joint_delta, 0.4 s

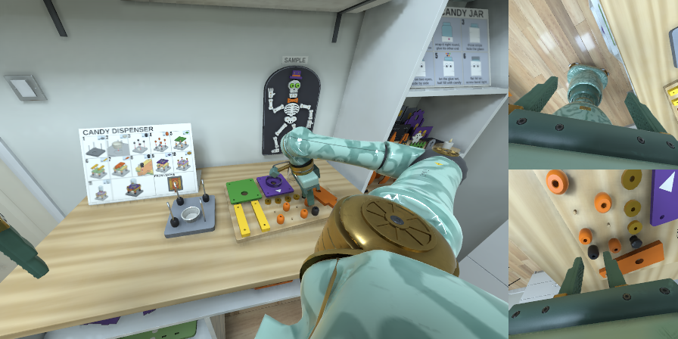R joints 106 117 -94 128 132 -138 23, 208 -545 98, -25 -19 -95, 63 -78 -1, 33. L joints 141 15 -101 98 161 -105 111, 412 18 285, 0 0 -100, 0 -100 0, 110. Torso joints 262. Base. Head -60 32. Camera 143 -78 479, 43 -73 -53, -86 -51 0

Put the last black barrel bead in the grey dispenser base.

R487515450480445496516500 L499500500501499501500500 B500500500
